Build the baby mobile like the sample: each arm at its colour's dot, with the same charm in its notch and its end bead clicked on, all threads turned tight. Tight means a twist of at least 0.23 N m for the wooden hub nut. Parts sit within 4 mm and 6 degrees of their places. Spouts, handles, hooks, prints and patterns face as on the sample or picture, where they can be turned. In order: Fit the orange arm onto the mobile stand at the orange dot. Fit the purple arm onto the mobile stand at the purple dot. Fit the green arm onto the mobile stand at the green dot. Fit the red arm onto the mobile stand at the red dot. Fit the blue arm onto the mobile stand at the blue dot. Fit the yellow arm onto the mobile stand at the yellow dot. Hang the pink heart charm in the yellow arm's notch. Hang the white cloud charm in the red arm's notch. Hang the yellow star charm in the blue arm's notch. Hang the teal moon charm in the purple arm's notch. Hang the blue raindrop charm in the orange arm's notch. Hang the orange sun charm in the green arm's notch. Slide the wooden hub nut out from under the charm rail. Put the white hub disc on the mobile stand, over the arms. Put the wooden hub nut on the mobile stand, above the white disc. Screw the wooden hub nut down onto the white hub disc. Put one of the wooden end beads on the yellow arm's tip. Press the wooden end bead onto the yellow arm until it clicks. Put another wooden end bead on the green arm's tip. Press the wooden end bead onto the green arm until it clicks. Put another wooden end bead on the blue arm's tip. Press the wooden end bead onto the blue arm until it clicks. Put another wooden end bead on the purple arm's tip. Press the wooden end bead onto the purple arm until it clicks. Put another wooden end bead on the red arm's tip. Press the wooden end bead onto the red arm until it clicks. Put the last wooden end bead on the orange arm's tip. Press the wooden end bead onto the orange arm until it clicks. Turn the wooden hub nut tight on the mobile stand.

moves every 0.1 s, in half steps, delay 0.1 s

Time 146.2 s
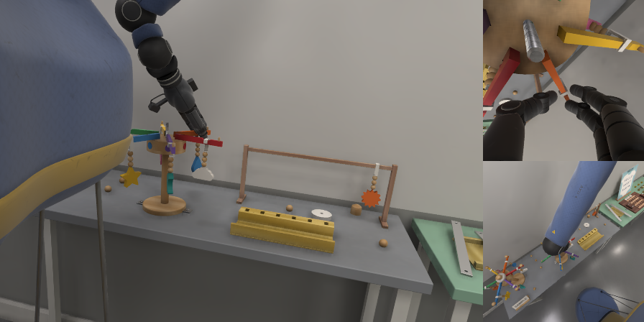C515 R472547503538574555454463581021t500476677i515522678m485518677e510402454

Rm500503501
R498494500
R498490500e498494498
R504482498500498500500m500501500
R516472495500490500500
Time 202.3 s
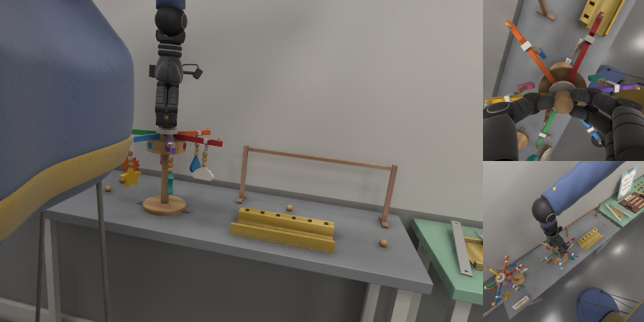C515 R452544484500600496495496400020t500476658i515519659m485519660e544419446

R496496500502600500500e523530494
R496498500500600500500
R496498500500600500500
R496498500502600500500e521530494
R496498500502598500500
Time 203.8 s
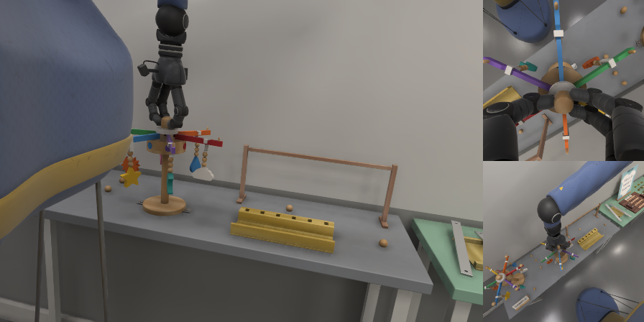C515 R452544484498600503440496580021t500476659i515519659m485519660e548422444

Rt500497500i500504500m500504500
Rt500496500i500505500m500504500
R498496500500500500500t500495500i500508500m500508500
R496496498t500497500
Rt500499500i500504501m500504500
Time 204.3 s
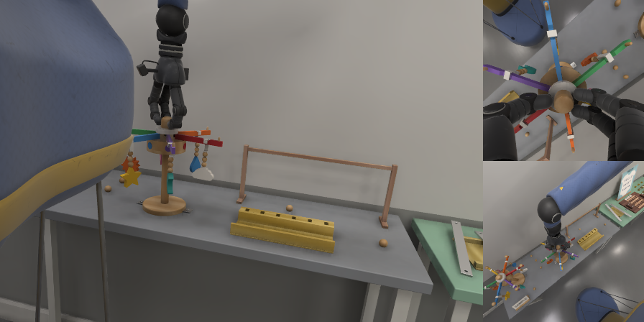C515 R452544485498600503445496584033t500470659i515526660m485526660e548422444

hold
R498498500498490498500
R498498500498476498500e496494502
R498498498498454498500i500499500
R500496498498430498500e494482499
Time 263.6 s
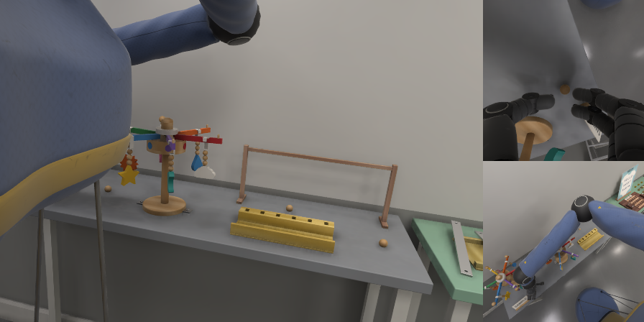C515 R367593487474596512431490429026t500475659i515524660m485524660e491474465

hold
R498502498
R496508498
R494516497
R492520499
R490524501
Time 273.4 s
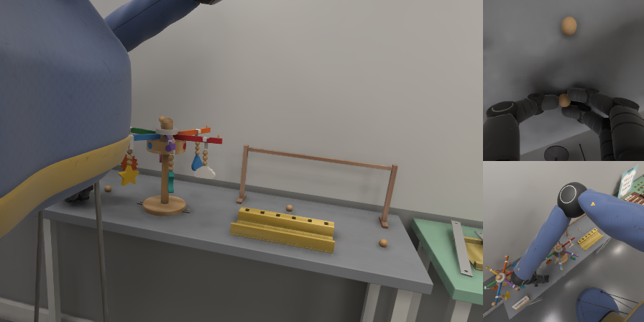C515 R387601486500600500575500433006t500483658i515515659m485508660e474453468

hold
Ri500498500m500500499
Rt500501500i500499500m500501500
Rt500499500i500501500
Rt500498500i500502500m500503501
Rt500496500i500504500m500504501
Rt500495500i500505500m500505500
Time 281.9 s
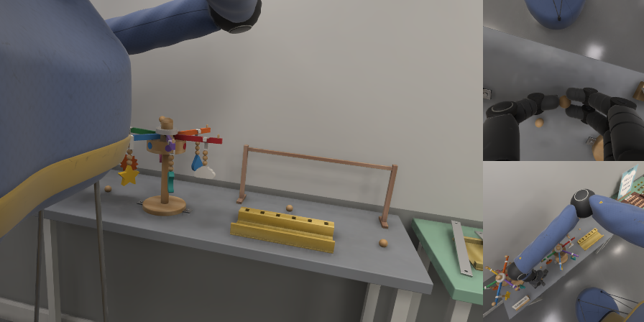C515 R393585483499600500400499506008t500482658i515513660m485514660e496462466

R560390459496520500500i500498499e575442488
R564388459496520500500
R564390459496522500500
R566396456496524500500e580440475
R570400456496524500500e579434471
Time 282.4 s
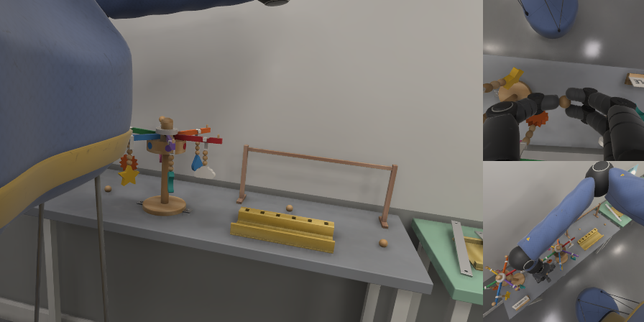C515 R408559474498600499403499523008t500482658i515513660m485514660e513450463

R570416456496520500500e577402465
R566432459496518500500e562374461
R551462464496512500500e543392464
R534482477496506500500e528420472
R517500487e511456485
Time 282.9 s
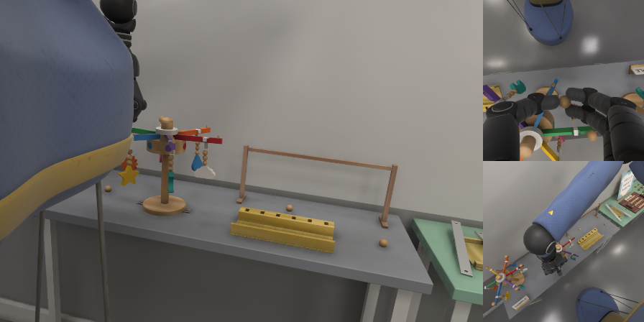C515 R427540463497600498408498540008t500482658i515512660m485514660e531420453

R506506497498502500500e499476494
R500508498e498480496
R498506498e492480497
hold
hold
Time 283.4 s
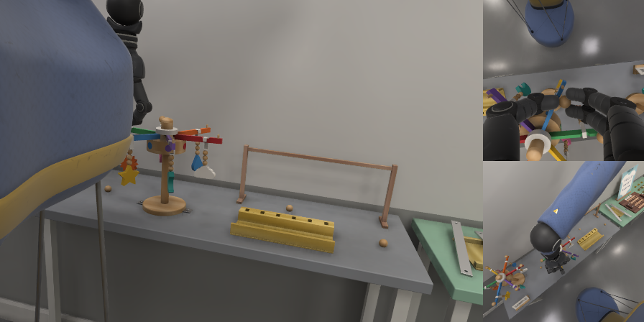C515 R429542462497600497409499541008t500482658i515512660m485514660e530415452

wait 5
R496498498
hold
R496498500
hold
hold
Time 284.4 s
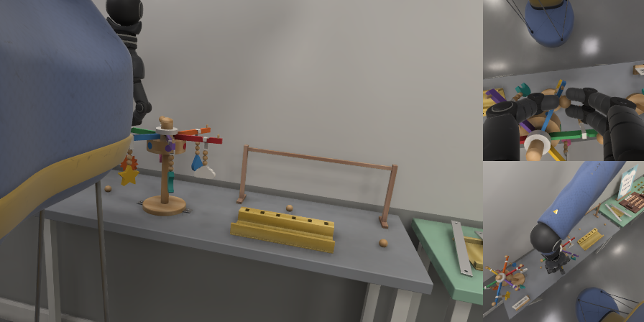C515 R428542462497600497409499541008t500482658i515512660m485514660e529414452

R497498494
R497500490
R497504488
R497506486
R495506484
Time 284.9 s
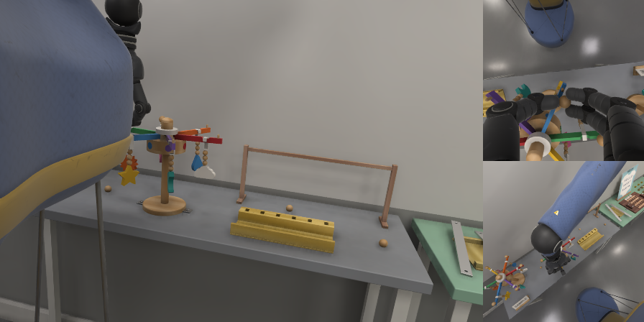C515 R428542461497600497409499541008t500482658i515512660m485514660e529415452

R495506486
R497508492
R496510496
R496510498
R496508498
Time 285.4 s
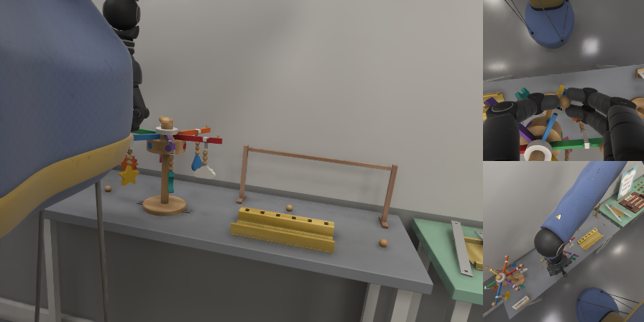C515 R428545458497600497409499541008t500482658i515512660m485514660e529417452

R498506498
R498504498
hold
hold
hold
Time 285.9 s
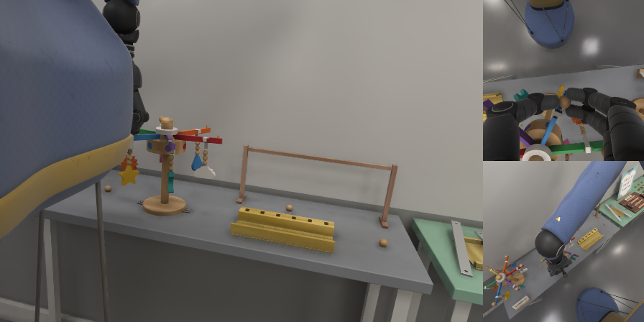C515 R428547458497600497409499541008t500482658i515512660m485514660e529418453

hold
hold
hold
hold
Ri500499500
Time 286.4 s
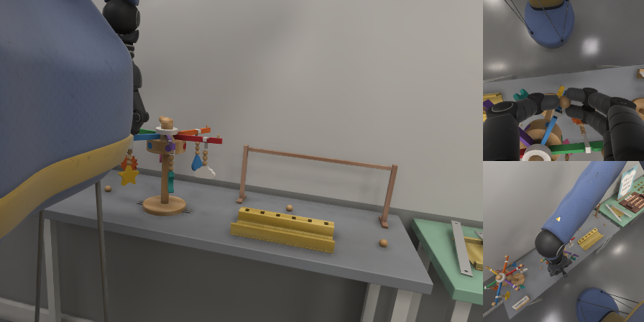C515 R428547458497600497409499541008t500482658i515512660m485514660e529418453

Rt500501500m500499500
Rt500499500i500501500m500501500
Rt500498500i500502500m500502500
Rt500496500i500504500m500504500
Rt500496500i500505500m500505500
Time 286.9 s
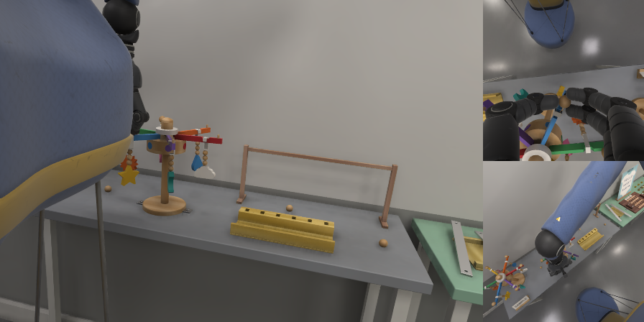C515 R428547458497600497409499541011t500481658i515513660m485515660e529418453

Ri500507500m500505500
hold
Rm500502500
hold
hold
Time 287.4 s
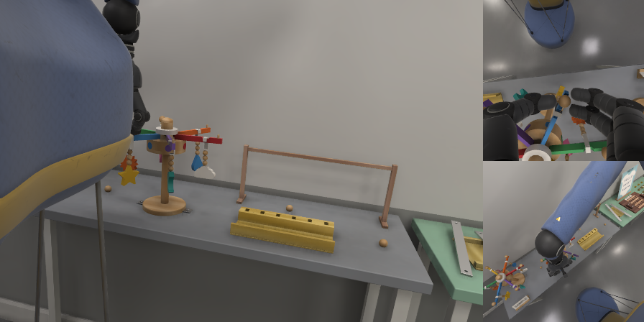C515 R428547458497600497409499541021t500477658i515521660m485521660e529418453

R496494498500494500500
R496490498500488500500
R496486498502476498500e494480497
R496482498502460498500e488472497
R490478495502442498500e488468497
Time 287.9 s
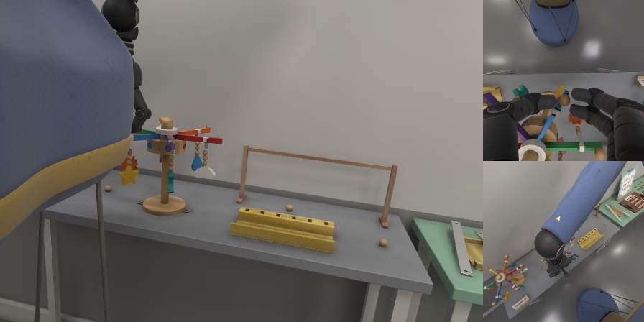C515 R428544458498600498403499524022t500477658i515521660m485521660e527414453

R489478493502430498500e482470498
R485484491502422498500e480472500
R479490488504418498500e476480504
R479498488504430498500e475490506
R481502490502446500500e482494504
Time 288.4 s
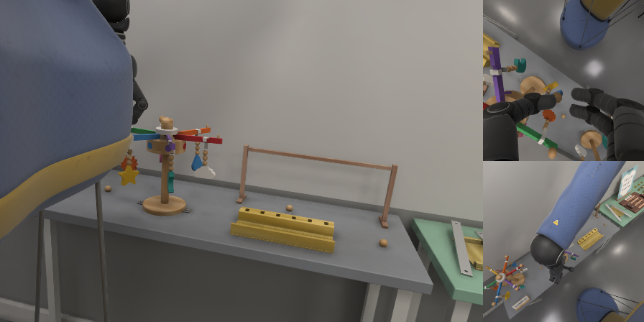C515 R424541456500600500409500458022t500477658i515521660m485521660e520408453

R487508493500468500500
R493512493500484500500
R496518496
R498522498
R498524498
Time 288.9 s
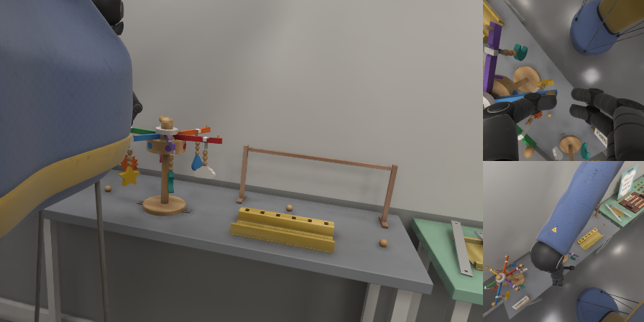C515 R423544455500600500417501444020t500478656i515521660m485521660e518409454

R496530498t500498503
R494530495t500498506
R494530495t500497507
Rt500497509
R493524493t500496510
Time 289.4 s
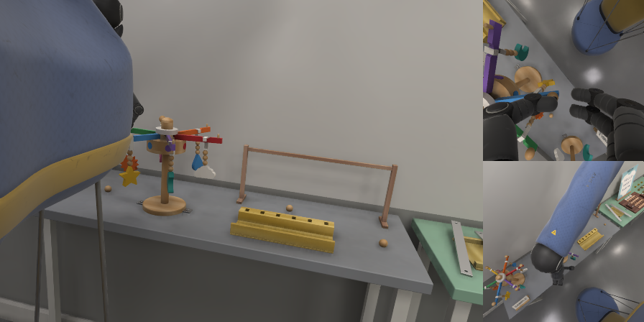C515 R423545456502600502417502444019t500480652i515521660m485521660e517409455

R493516493t500495511
R493506493t500494512
R494494495t500494512
R496486496t500494511e519494492
R498482498t500494509e517492491
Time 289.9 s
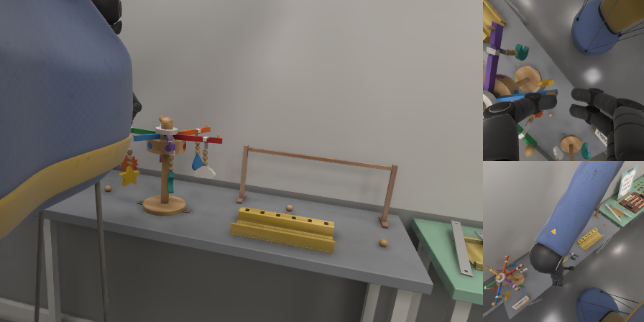C515 R422543455501600501417501444021t500477662i515521660m485521660e517407454

R498480498t500494505e517490491
R500482498t500497502
R498484498t500499499
R496488498t500503494
R496492498t500504493
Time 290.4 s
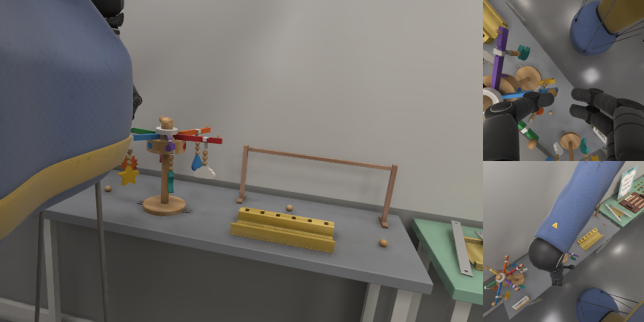C515 R422539455500600500417500444025t500474664i515521660m485521660e519405453

hold
hold
Rt500501499
hold
hold
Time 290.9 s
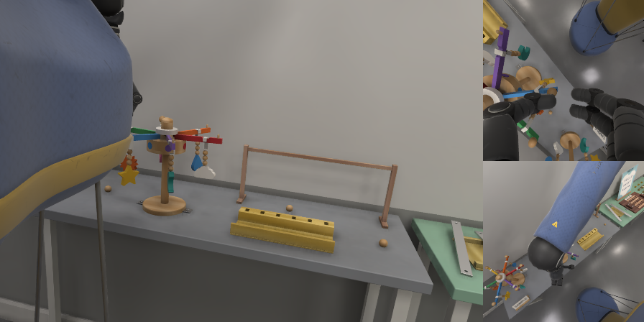C515 R422538455500600500417500444022t500477659i515521660m485521660e519404452

hold
hold
hold
hold
R493496511500498500500t500497500i500503500m500503500
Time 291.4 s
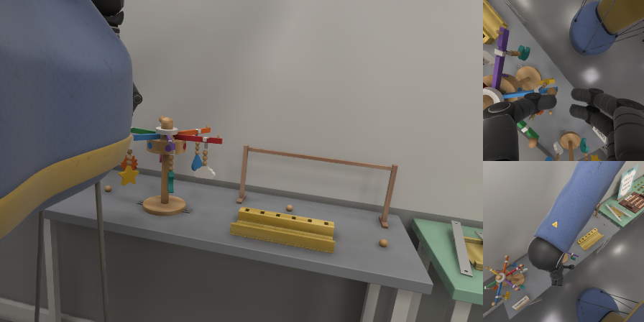C515 R422538455500600500417500444021t500477659i515521660m485521660e519404452

R488496527500494500500
R477494554500488500500i500502500
R467492579500484500500e469498509
R459492601502480500500e457496512
R456496611502476500500e446500515
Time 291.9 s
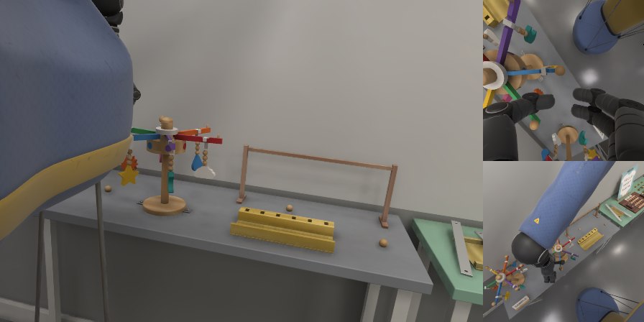C515 R417537469500600499423499436027t500474659i515524660m485524660e515404454

R460508613502474500500
R465524607502470500500
R474550596502468500500
R483574581502468500500e448548526
R489596561504470500500e452560526
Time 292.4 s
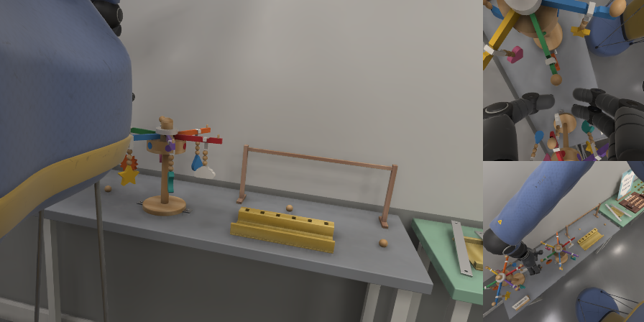C515 R409545497500600498442499418027t500474659i515524660m485524660e500408459

R490608541504470500500e460568525
R490620521504472500500e466578523
R491624509504472500500e466582521
R492618503502474500500e468580517
R494606503502478500500e471572514
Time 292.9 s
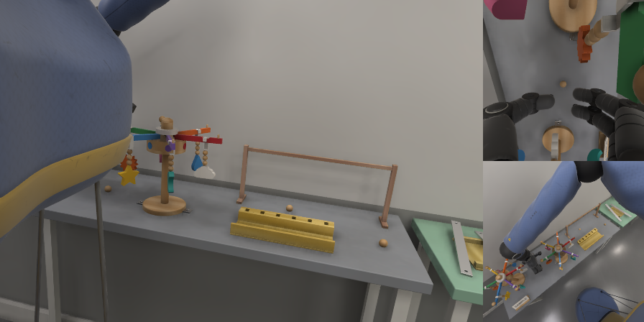C515 R406575506500600499466499406027t500474659i515524660m485524660e488425465

R494582501502484500500
R494558499502490500500
R498536498502494500500
R498520496
R498510498
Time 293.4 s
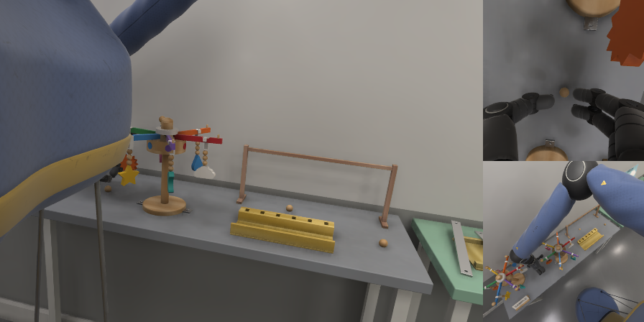C515 R405592506500600500476500403027t500474659i515524660m485524660e483439467

hold
R498500498
hold
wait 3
R500498500
hold
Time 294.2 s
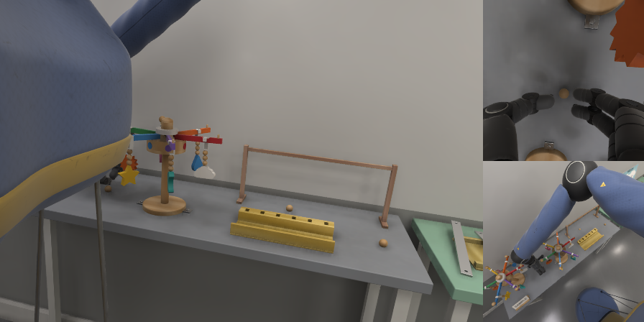C515 R405593506500600500476500403027t500474659i515524660m485524660e483440467

hold
hold
R500502498
R500508498
R500516500
R500522500e506534503
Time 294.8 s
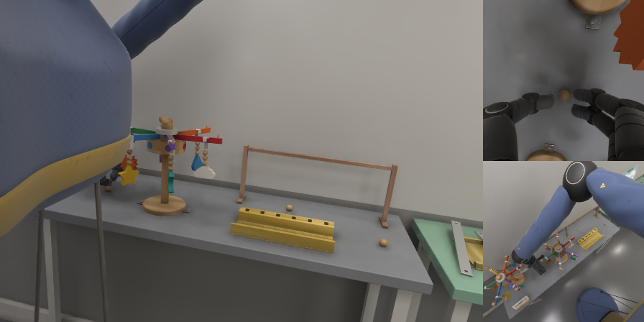C515 R406595506500600500476500403027t500474659i515524660m485524660e483440467

R500526500e508550501
R498528498t500506500i500496500m500496500e508550501
R498520498i500495500m500495500
R500508500t500506500i500495500m500495500
Ri500495500m500495500
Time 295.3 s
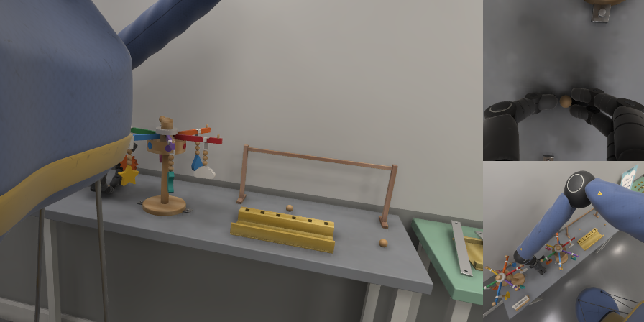C515 R406601507500600500476500403017t500480659i515520660m485520660e484449468

R498500498t500502500i500495500m500495500
Rt500502500i500495500m500495500
Rt500503500i500495500m500495500
Rt500498500i500495500m500500499
Ri500495500m500501500
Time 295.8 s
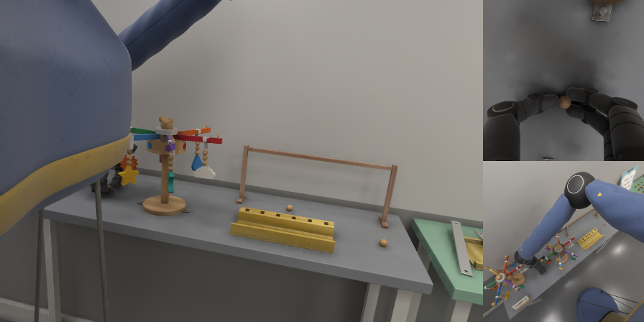C515 R406601507500600500476500403009t500482659i515513660m485515660e484450468

Rt500500499i500500499m500499500
Rt500504498i500501499m500497499
Rt500504499
Ri500499500
Rt500501500
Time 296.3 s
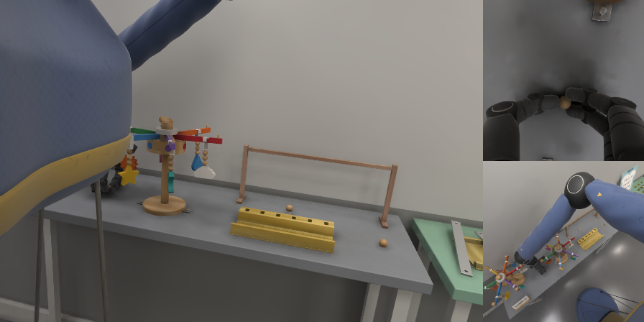C515 R406602507500600500476500403008t500483658i515512659m485515660e484450468

R498496498
R498492498
R498482500m500498500
R498470500
R498450498500504500500
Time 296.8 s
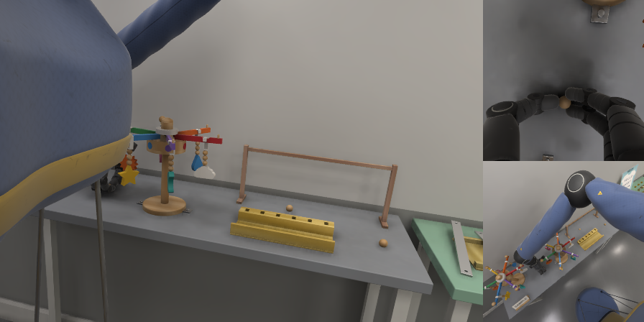C515 R406598507500600500476500403008t500482658i515512660m485515660e485447468

R500430496500508500500
R503406494500514500500e516444495
R503390494498518498500e521430492
R501376492498522498500t500502499i500498499m500497499e519430490
R503372490498524498500t500503499e525430486
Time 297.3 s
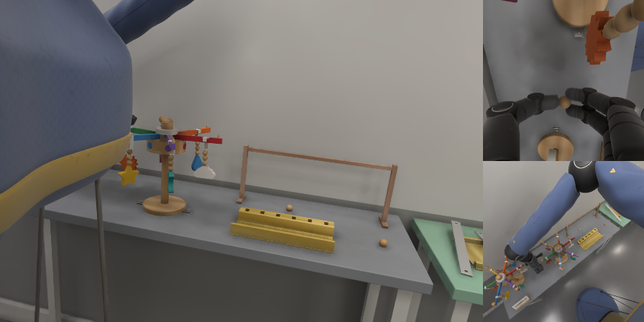C515 R407577506500600500466500406008t500482658i515512660m485515661e490435466

R505368490498526498500e523426484
R507370487496524500500e524428482
R514380473496522500500e534434479
R526392458498520498500e548436474
R543414439498516498500e563448471
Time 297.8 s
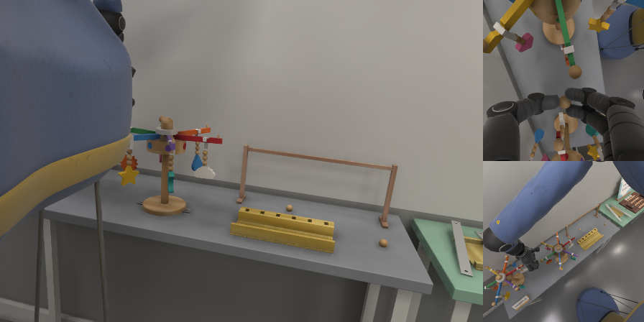C515 R410544501501600499446500416008t500483658i515511660m485515661e498415461

R559436425498512498500e577460468
R574464414496510500500e589476466
R584484409496510500500
R590500407496510500500
R592510410496514498500
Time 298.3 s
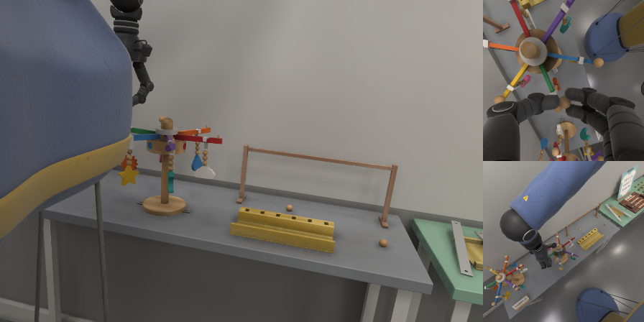C515 R431533478501600499437500423008t500483658i515511660m485515661e526405450

R594516410496520498500e600510456
R594516412496522498500e598510452
R585516419496524500500e590516452
R574518430498524500500e580518455
R557518447498518498500e559520467
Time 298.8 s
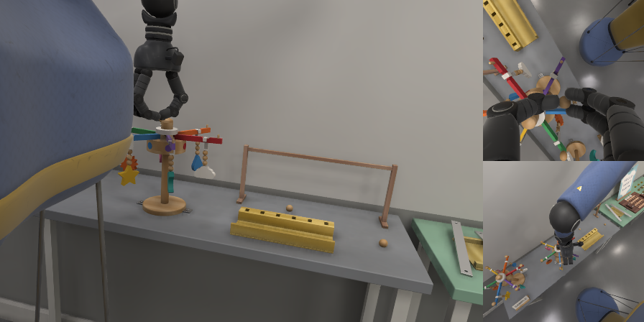C515 R452537459500600498424499435008t500483658i515511660m485515661e546406440

R535516465498512498500e538518479
R514516483
R503514494
R498508498
R498504498
